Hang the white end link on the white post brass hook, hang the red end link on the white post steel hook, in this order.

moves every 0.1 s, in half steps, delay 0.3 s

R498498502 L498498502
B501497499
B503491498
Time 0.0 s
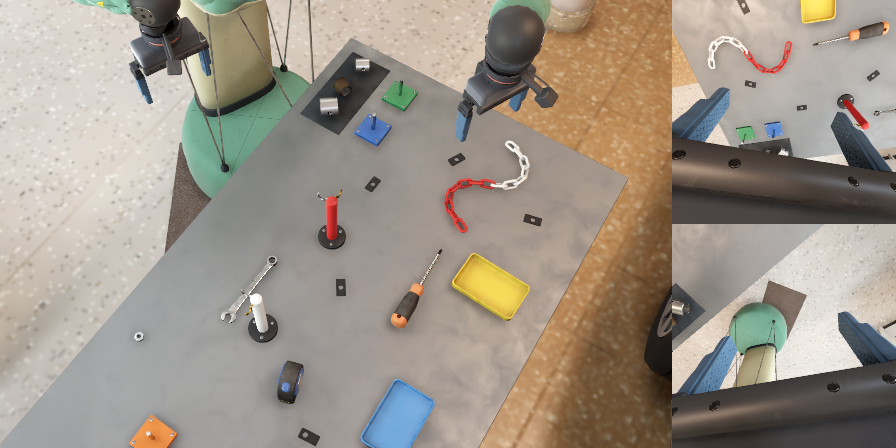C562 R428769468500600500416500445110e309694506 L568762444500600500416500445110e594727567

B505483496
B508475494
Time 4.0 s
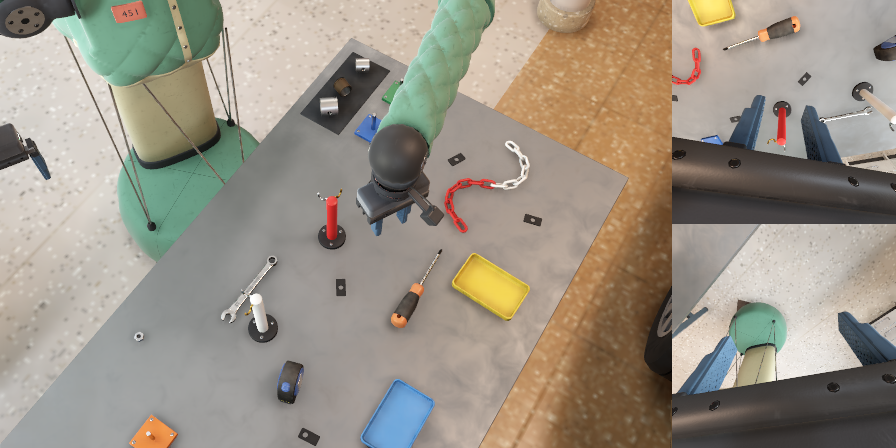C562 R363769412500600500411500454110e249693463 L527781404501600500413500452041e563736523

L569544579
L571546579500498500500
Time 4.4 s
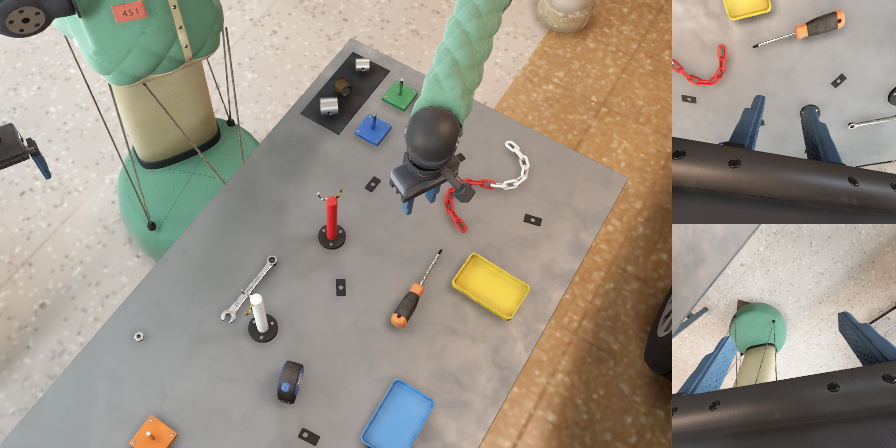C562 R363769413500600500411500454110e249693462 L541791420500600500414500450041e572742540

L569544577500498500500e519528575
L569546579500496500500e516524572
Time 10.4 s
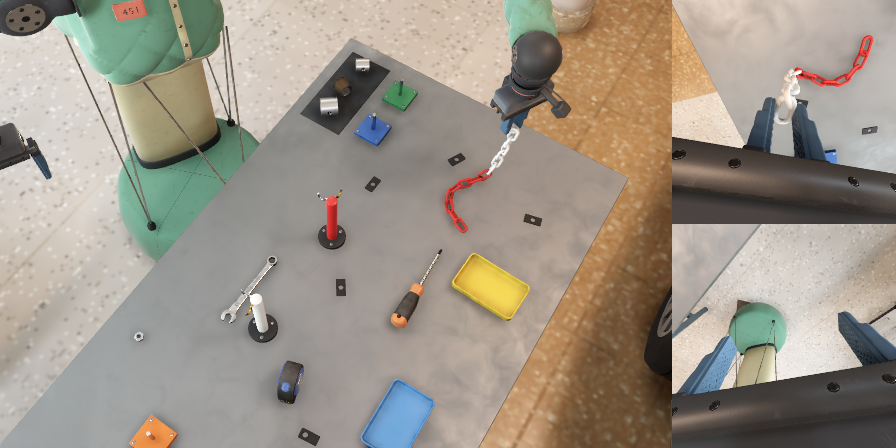C562 R364769413500600500411500454110e249693462 L591803471500600500412500452020e581757597

L467398454500508500500e492454431
L463404453500508500500
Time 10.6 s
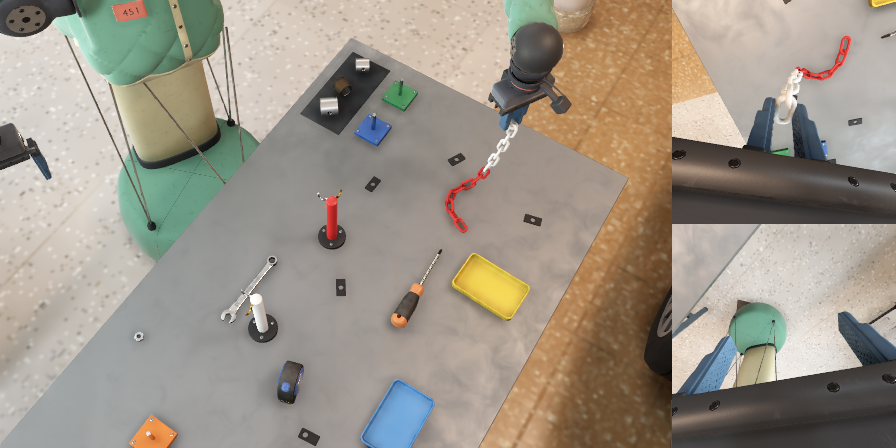C562 R364769412500600500411500454110e249693462 L587793466500600500411500454020e581753592

L457408455500506500500
L451414454500506500500
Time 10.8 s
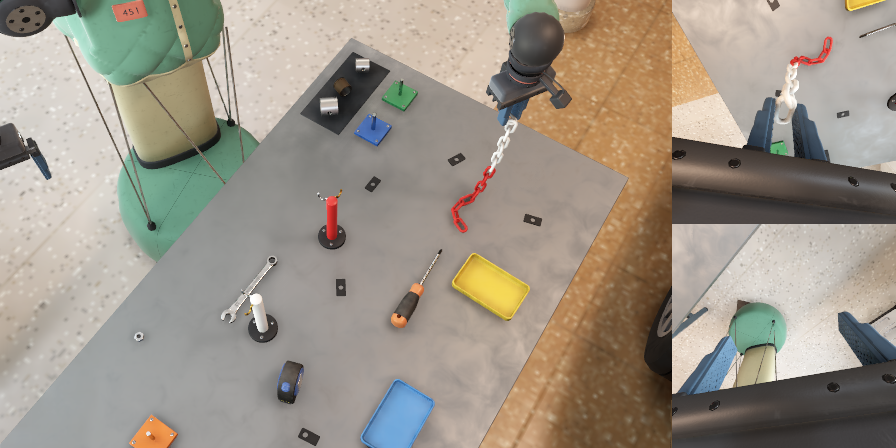C562 R364769413500600500411500454110e249693462 L584782461500600500410500457020e581749586

L445424453500508500500
L437436450500508500500e482460431
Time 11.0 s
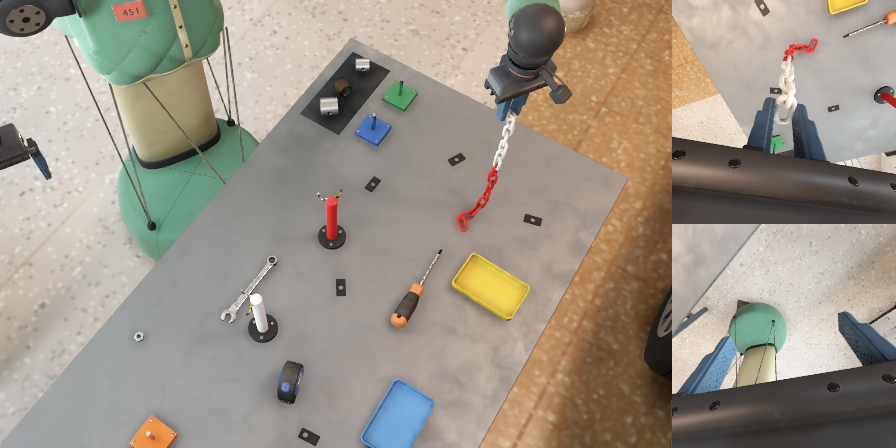C562 R364769413500600500411500454110e249693462 L580772456500600500409500459020e580744580

L431444450500508500500e478458427
L425454451500506500500e478466429
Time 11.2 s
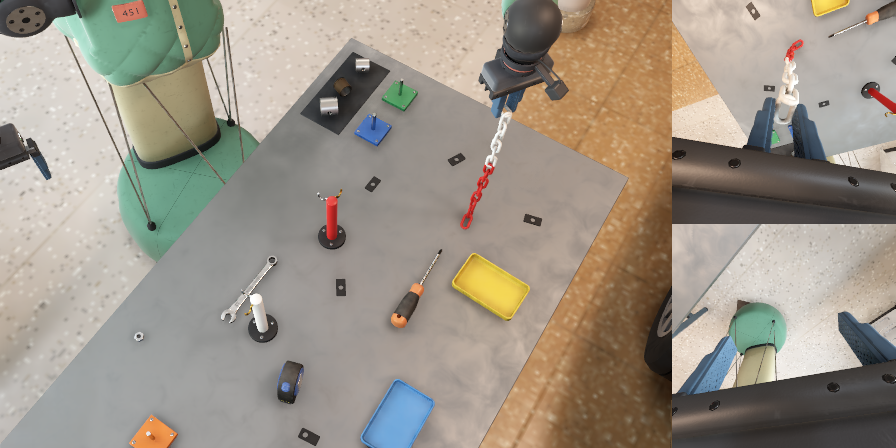C562 R363769412500600500411500454110e249693462 L574761450500600500408500462020e578738570

L419466450500506500500e478476431
L410474447498508500500e475476424
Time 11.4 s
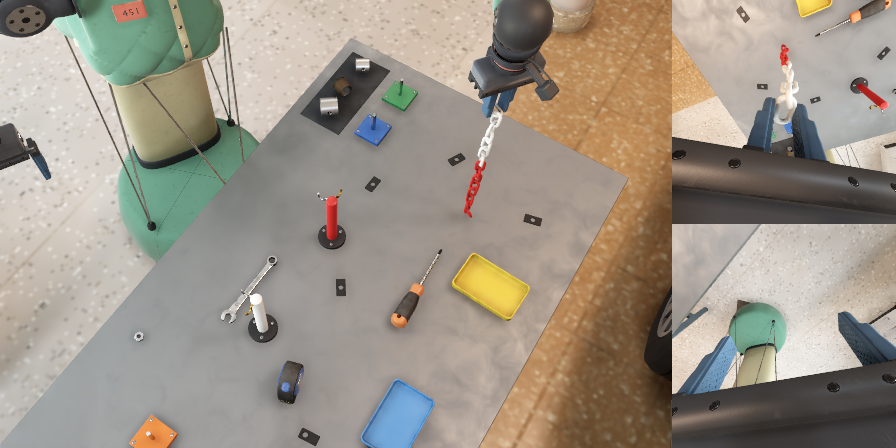C562 R364769412500600500411500454110e249693462 L567755444500600500406500465020e576734563

L403482448498508500500e473478424
L401488450500508500500e471480424
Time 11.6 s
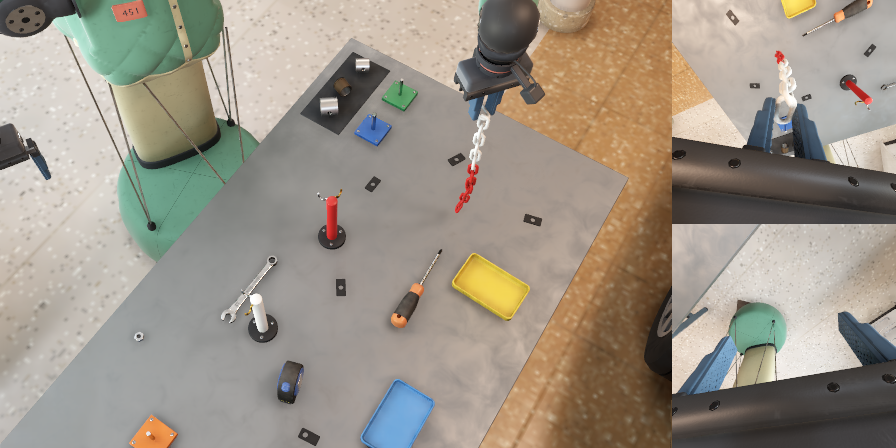C562 R363769412500600500411500454110e249693462 L559750438500600501406500467020e574731557

L397490448500508502500e467480420
L397494450500508502500e465482421
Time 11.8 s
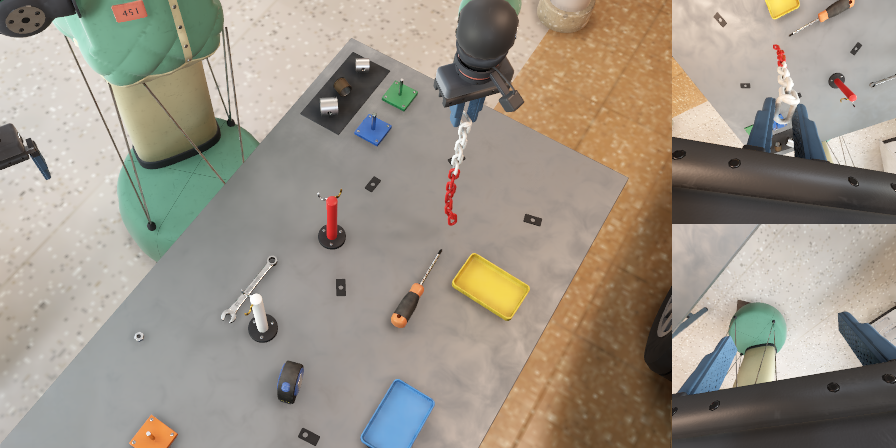C562 R363769412500600500411500454110e249693462 L552748434501600500405501469020e573729553

L395494453498506502500e465486423
L394494457498506500500e463486425
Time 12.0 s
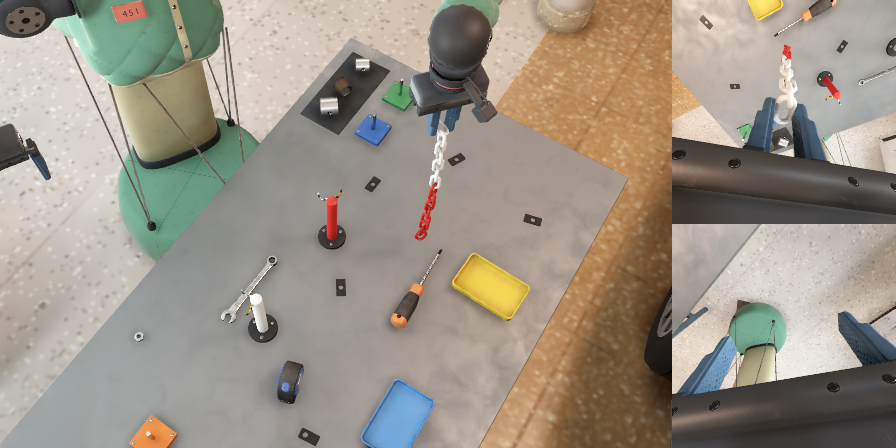C562 R363769412500600500411500454110e249693463 L542747428501600500404501472020e570727547

L394494461500508500500e459486425
L391496465500508500500e455486422
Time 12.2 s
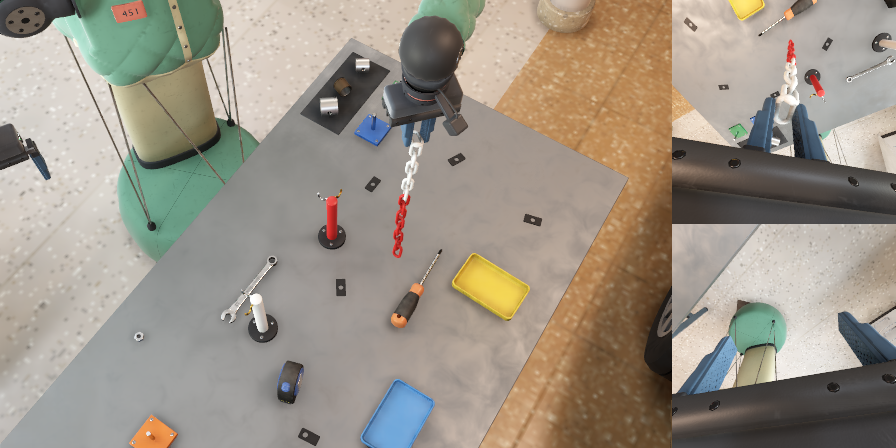C562 R363769412500600500411500454110e249693463 L531747422500600501403500474020e567725539

L391496467500508502500e454488426
L389496469500508502500e452488428
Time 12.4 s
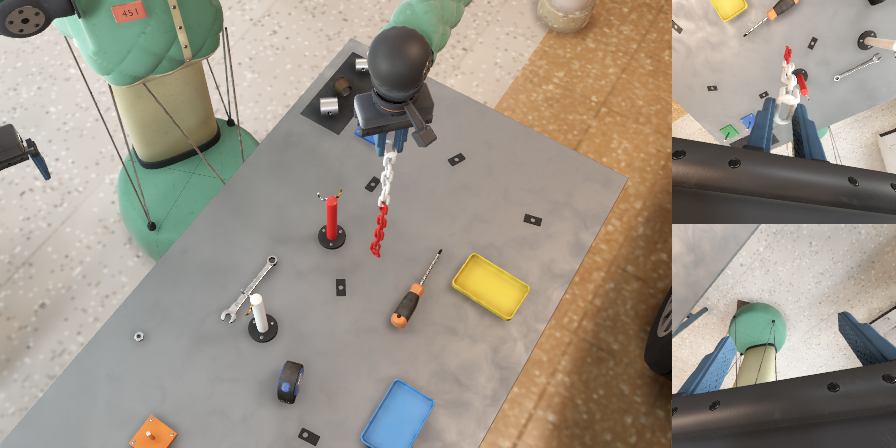C562 R363769412500600500411500454110e249693463 L520746417500600500403500476020e563723533

L389498471500508500500e448488427
L390498475498506500500e446490429
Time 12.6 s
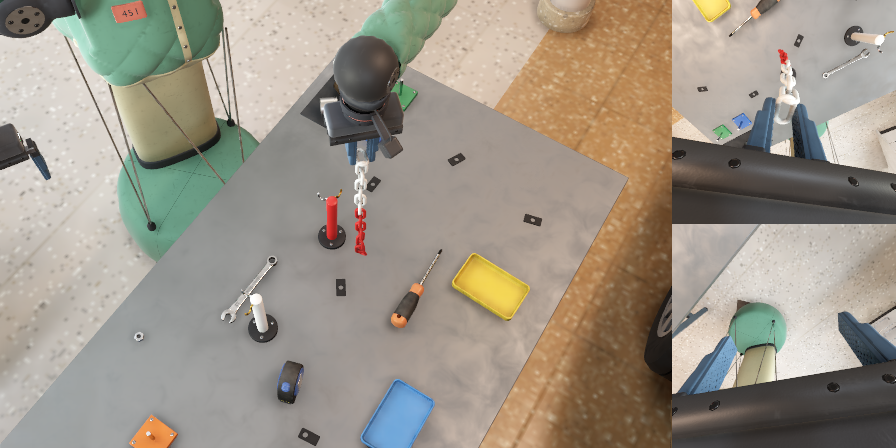C562 R363769412500600500411500454110e249693463 L509746413501600501402501479020e559721525

L386498476498506502500e444490431
L388498477500508502500e438490428
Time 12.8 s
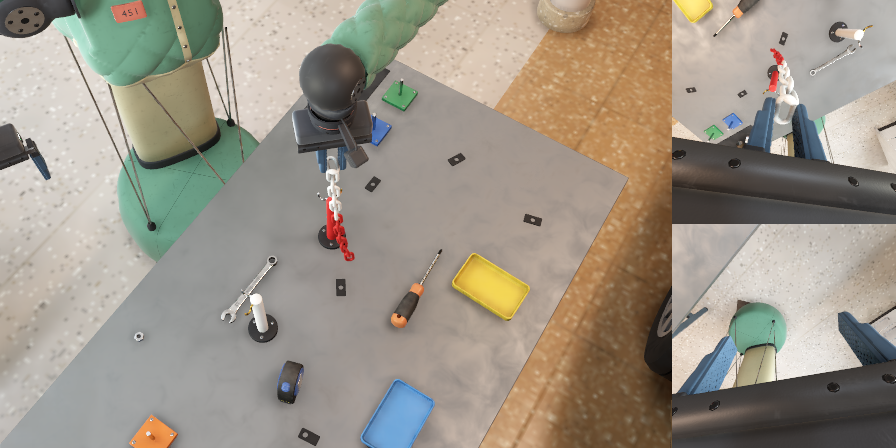C562 R363769412500600500411500454110e249693463 L497746409500600501402500482020e554719519

L393498471500508500500e434492426
L393500465500508500500e429498423
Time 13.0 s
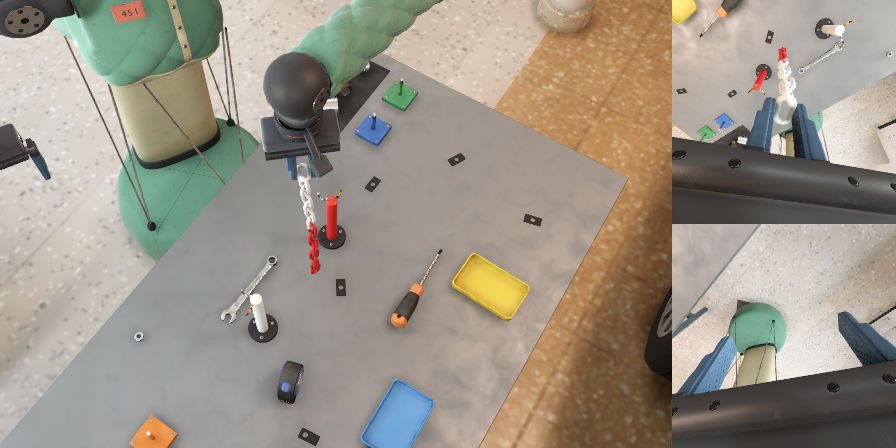C562 R363769412500600500411500454110e249693463 L486746406501600501401501485020e549717512

L396502461498506500500e424498425
L395504455498508502500e416500424
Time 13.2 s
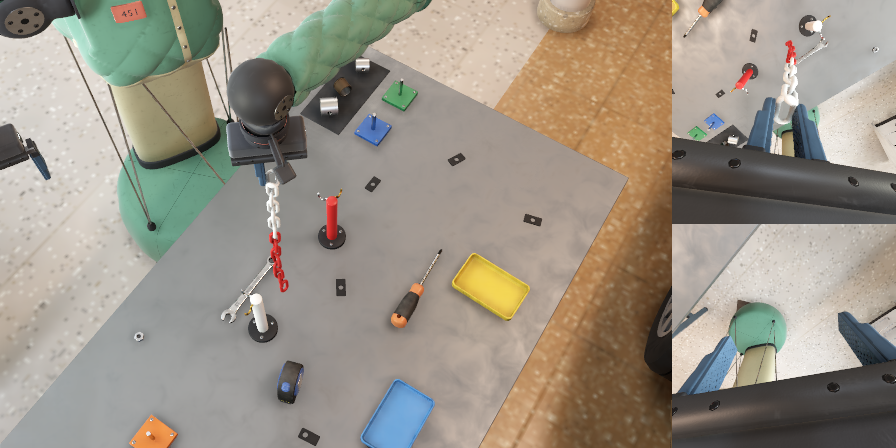C562 R363769412500600500411500454110e249693463 L474746403500600500401500487020e544716506

L399504452498508502500e412500425
L403506448500508500500
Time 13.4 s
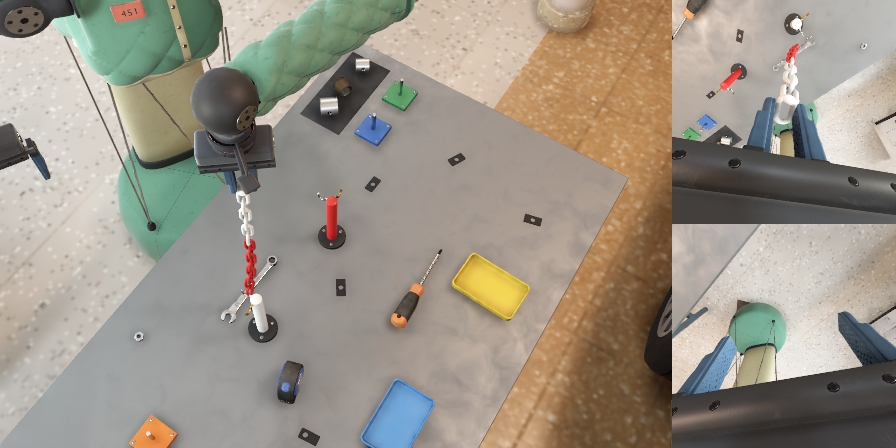C562 R363769412500600500411500454110e249693462 L463746399501600501401501490020e537715499

L404504444500506500500
L405506438498506500500
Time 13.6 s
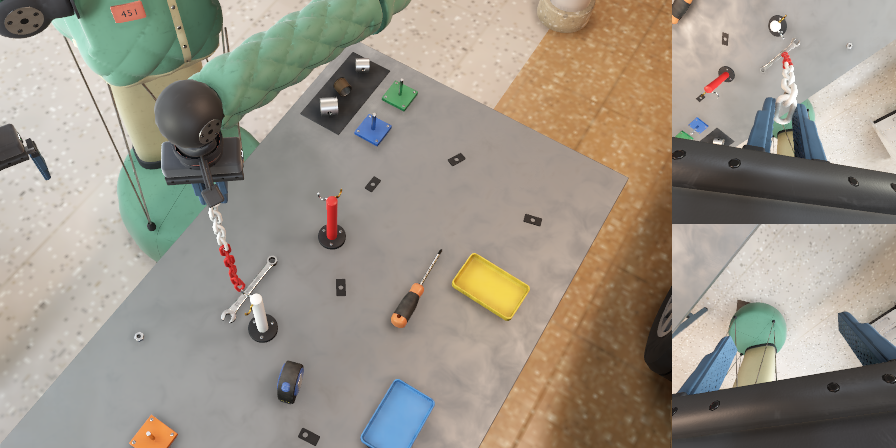C562 R363769412500600500411500454110e249693463 L451747394500600500400500492020e529714492

L407508435498508500500e389512430
L409508435498508500500e385514436
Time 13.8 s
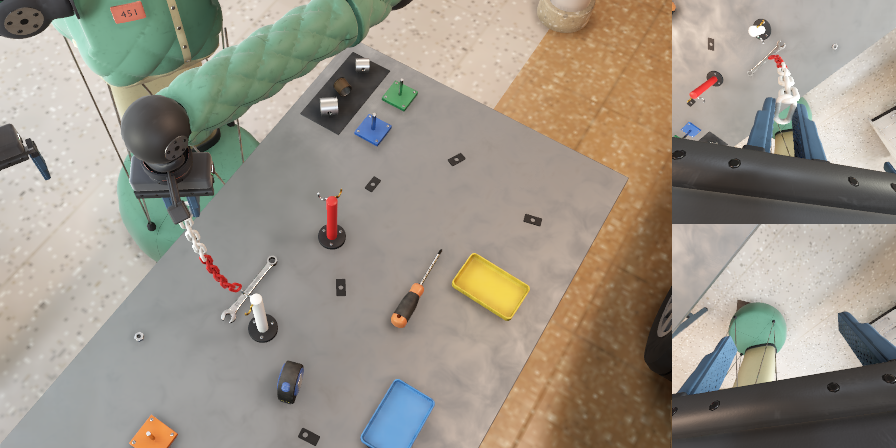C562 R363769412500600500411500454110e249692463 L439748387500600501400500496020e516714481

L409508435498508502500e379518437
L421512440498506500500
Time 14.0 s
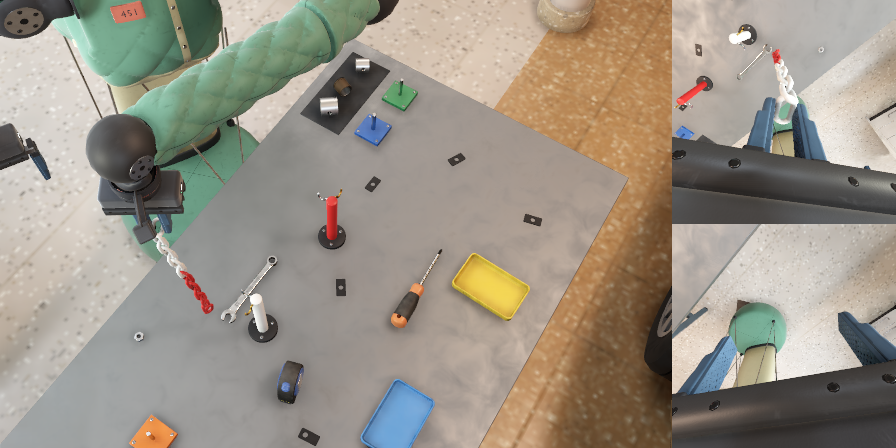C562 R363769412500600500411500454110e249692463 L431749381500600501400500497020e511714478

L436516448498506500500
L455522456498508500500
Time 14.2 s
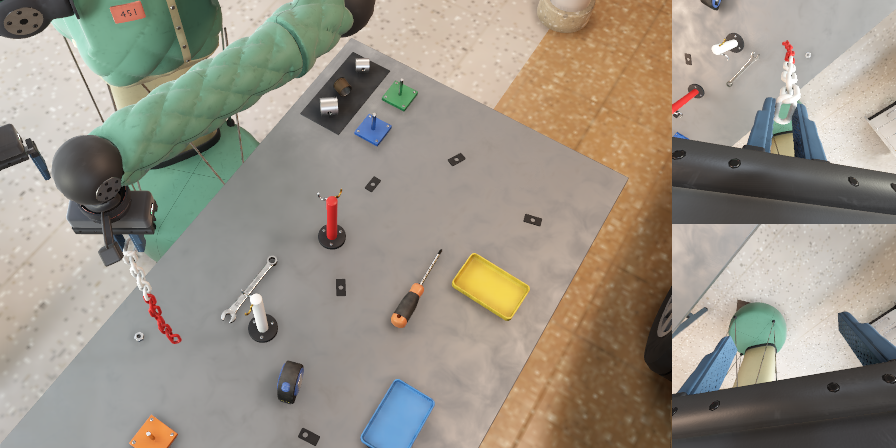C562 R363769412500600500411500454110e249692463 L421750374500600501400500501020e500715471

L472526462498508502500
L491530473498506500500
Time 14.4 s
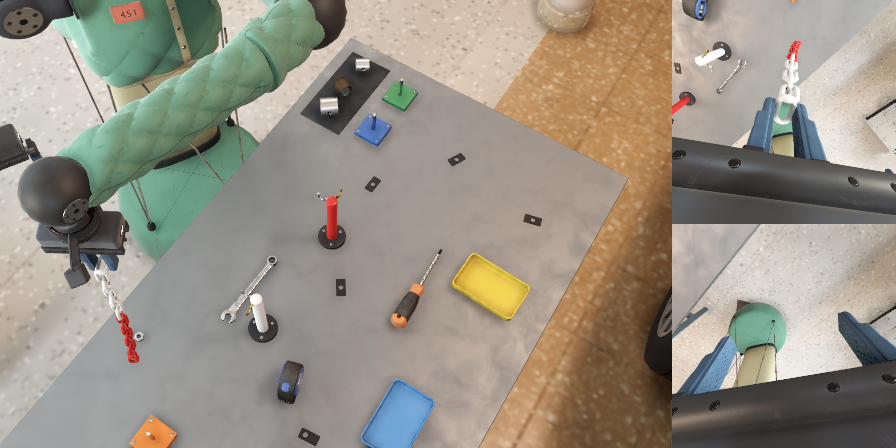C562 R363769412500600500411500454110e250692463 L412751367500600501400500503020e489716466

L506538481498508500500
L527542491498508500500
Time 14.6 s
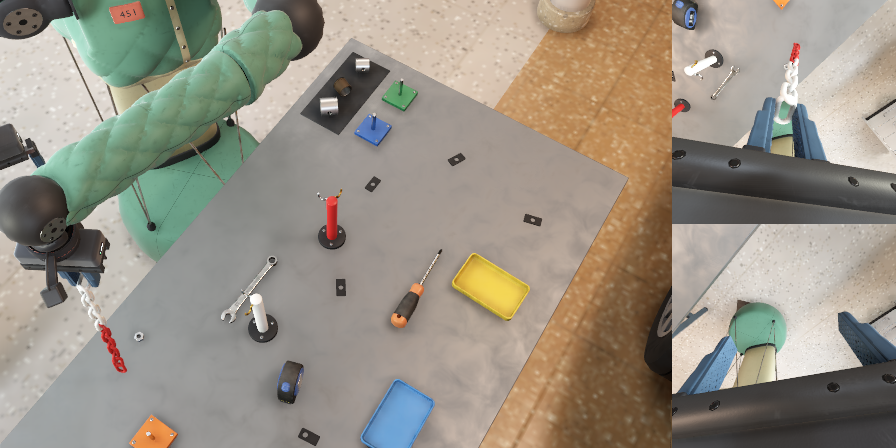C562 R363769412500600500411500454110e250692463 L406754361500600501400500507020e479720462

L544548499500508500500
L563554510500506500500
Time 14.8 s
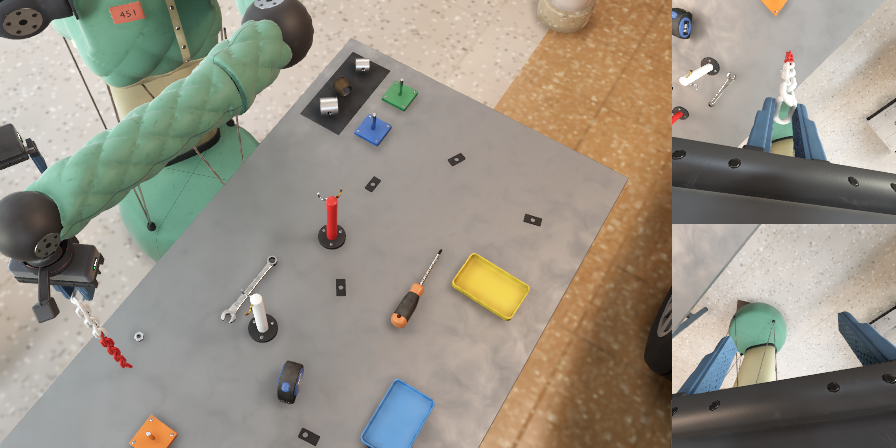C562 R363769412500600500411500454110e250692463 L405757358500600501400500508020e478721461

L577560517500506502500
L588562523500506502500
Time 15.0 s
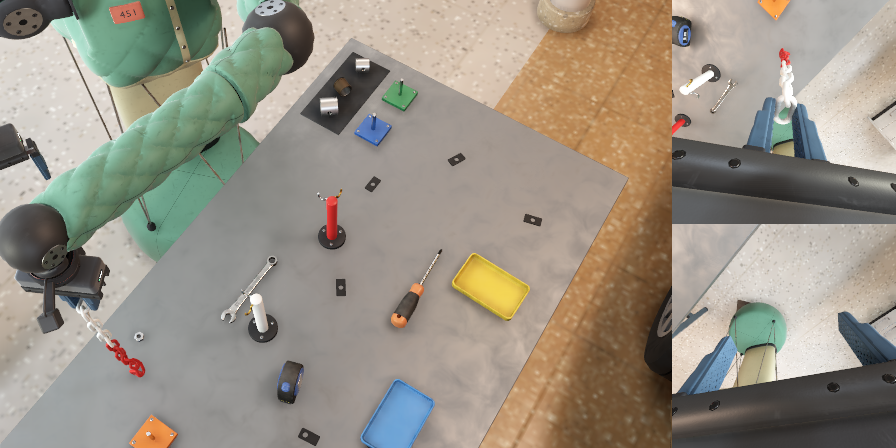C562 R363769412500600500411500454110e250692463 L407762356500600500401500511020e480724461

L592566525500508500500e569536514
L591568527500508500500
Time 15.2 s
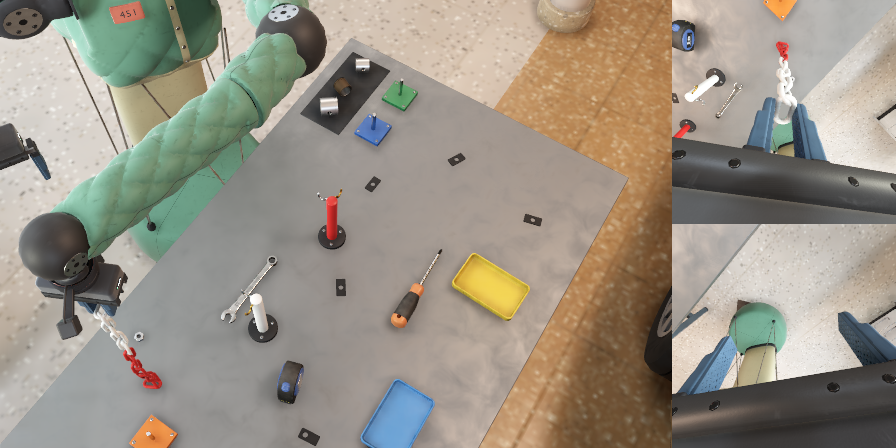C562 R363769412500600500411500454110e250692463 L415769357501600500401501514020e491728462

L585566526500508500500
L582564526502506500500
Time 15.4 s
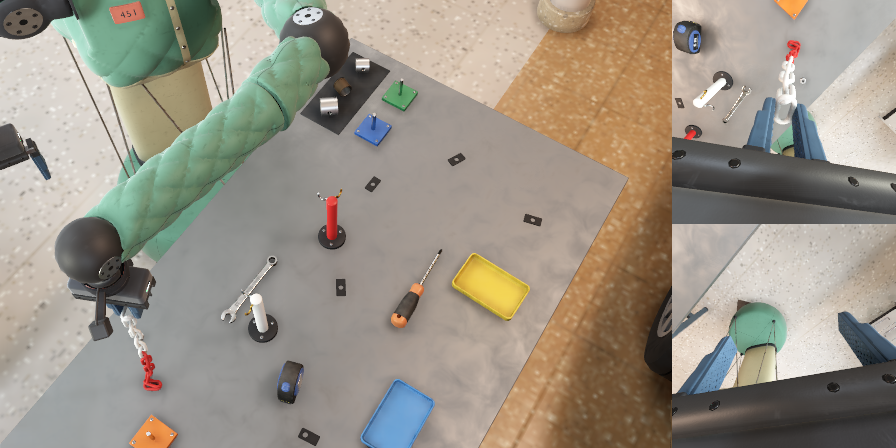C562 R363769412500600500411500454110e250692463 L422774359500600500401500516020e495730463

L576558523500506500500
L564552520500506500500
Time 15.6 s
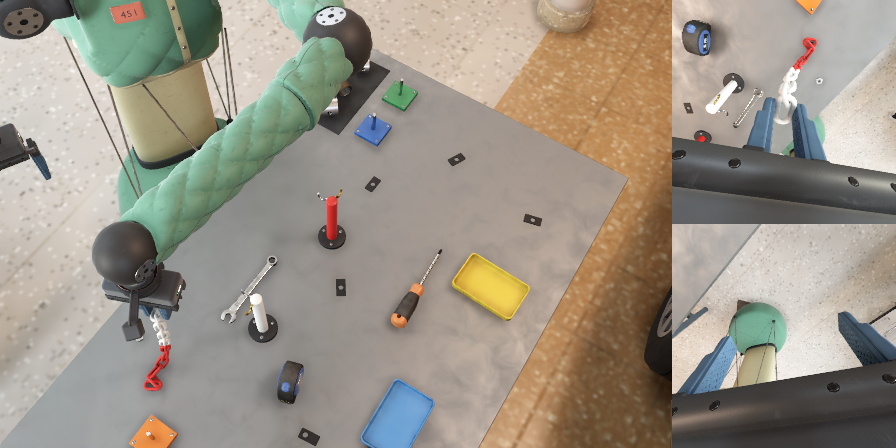C562 R363769412500600500411500454110e249692463 L432782361500600500402500519020e504733467

L554544519
L544536517500504500500
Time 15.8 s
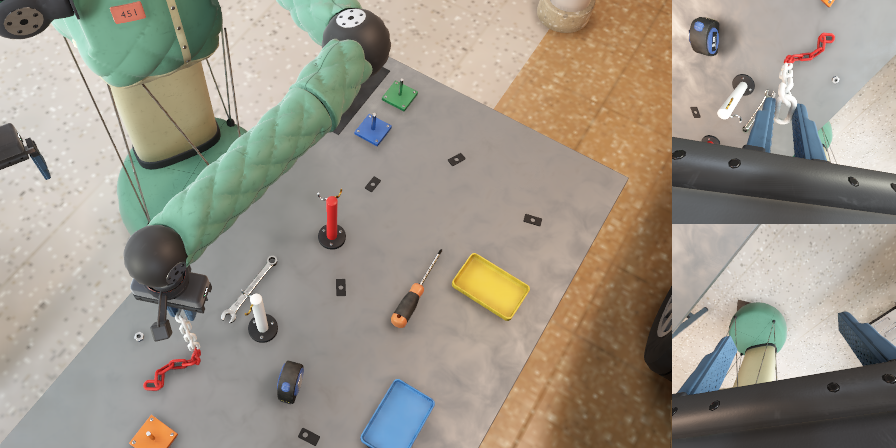C562 R363769412500600500411500454110e249693463 L440789364500600500402500521020e512737469

L537530514
L529522511500502500500
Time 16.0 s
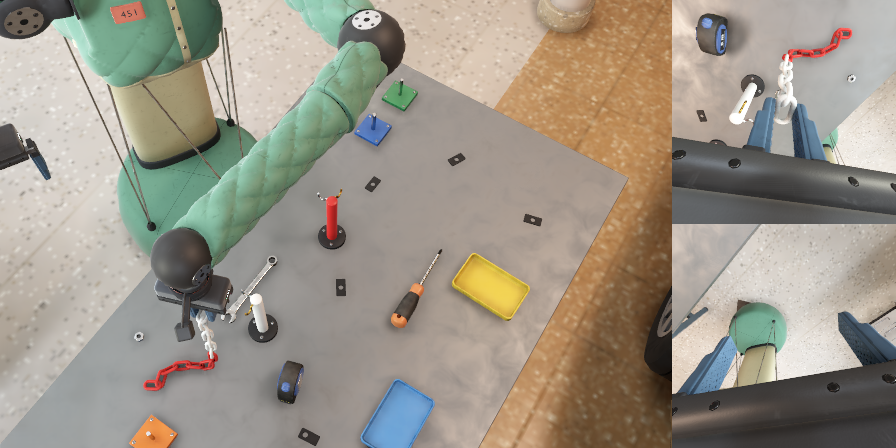C562 R363769412500600500411500454110e249693463 L447795366500600500403500524020e518740472

L521514509
L511506505
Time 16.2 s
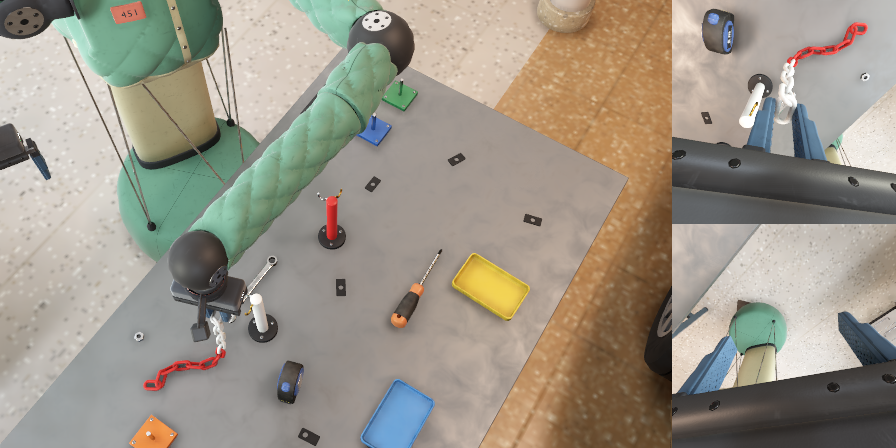C562 R363769412500600500411500454110e249693463 L452799367500600500403500525020e522742474

L503500504
hold
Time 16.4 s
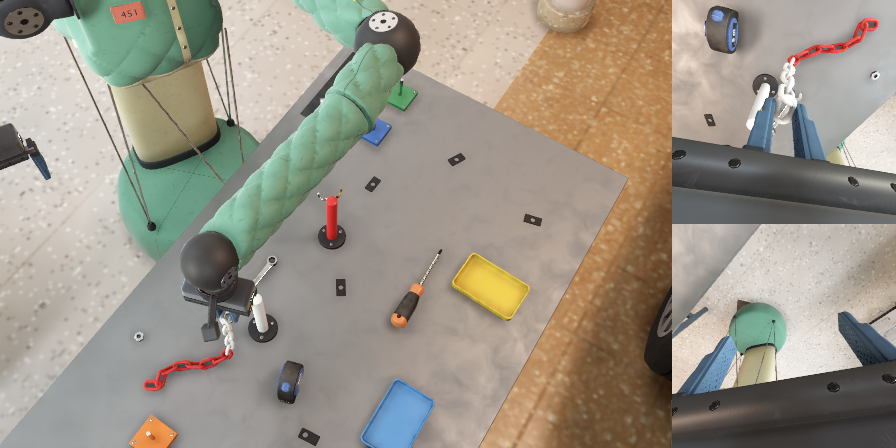C562 R363769412500600500411500454110e249693463 L456802368500600500403500526020e525744476

hold
hold
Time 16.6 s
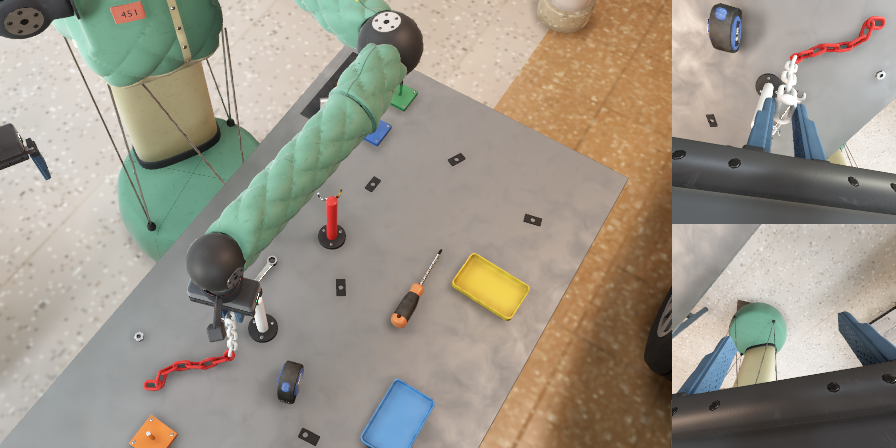C562 R363769412500600500411500454110e249693463 L456803368500600500403500525020e525745476

hold
L503498504
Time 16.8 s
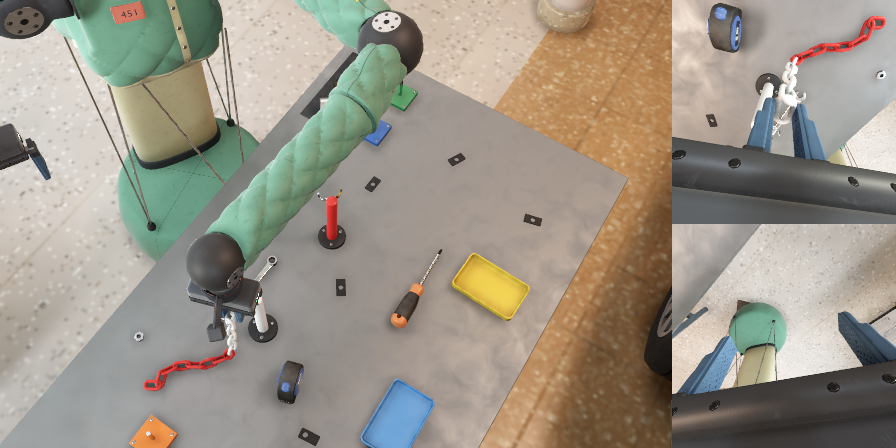C562 R363769412500600500411500454110e249693463 L456803369500600500403500525020e525745476

hold
hold
hold
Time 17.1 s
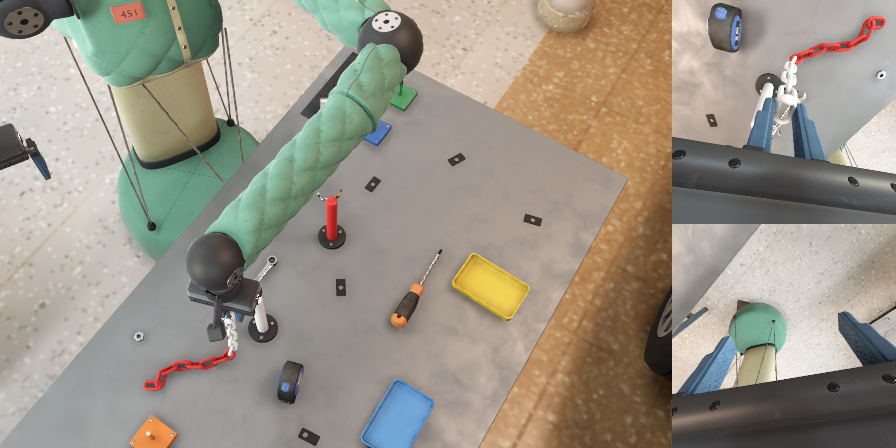C562 R363769412500600500411500454110e249693463 L456803369500600500403500525020e525745476

hold
L502496504
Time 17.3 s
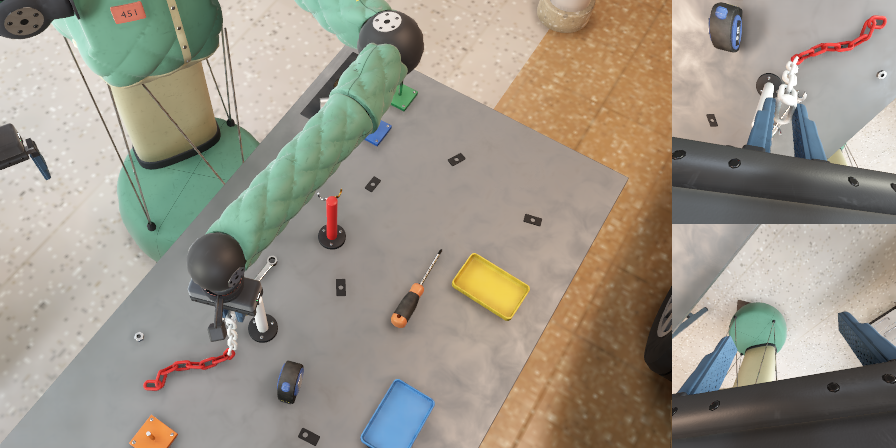C562 R363769412500600500411500454110e249693463 L457803369500600500403500525020e526745476

hold
L505500507
L511508509e497506496
L517516512
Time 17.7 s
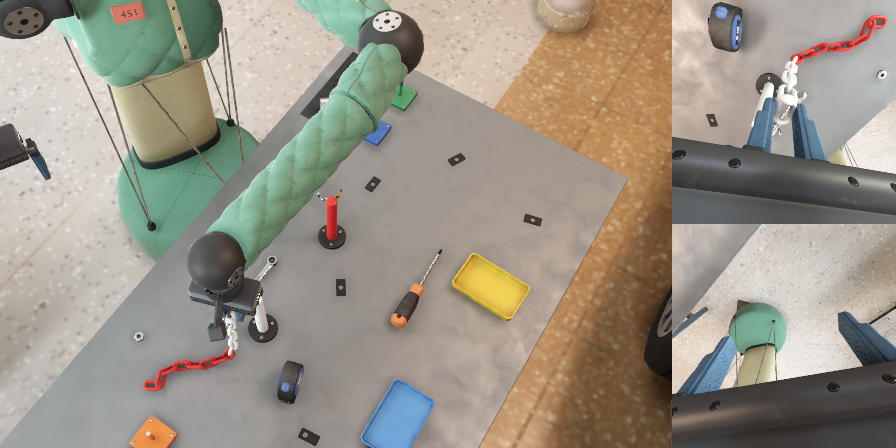C562 R363769412500600500411500454110e249693463 L457803369500600500403500525020e526745476

L519518512
L517520512
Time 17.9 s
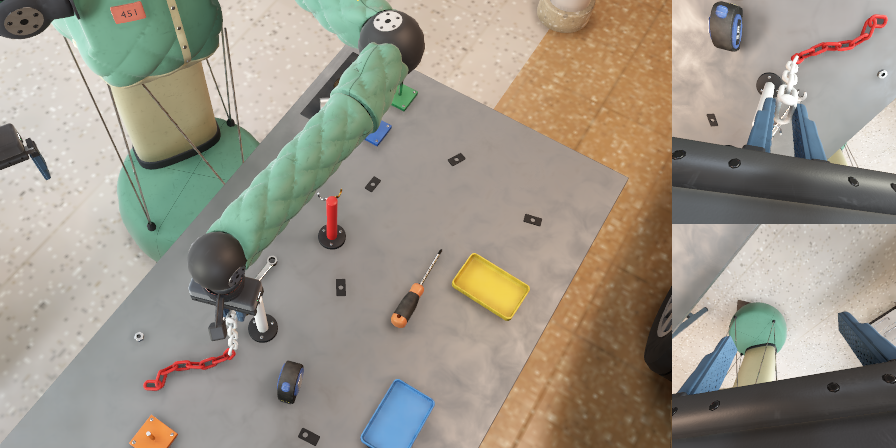C562 R363769412500600500411500454110e249693463 L458804370500600500403500526020e526745477

L511518507
L503516504
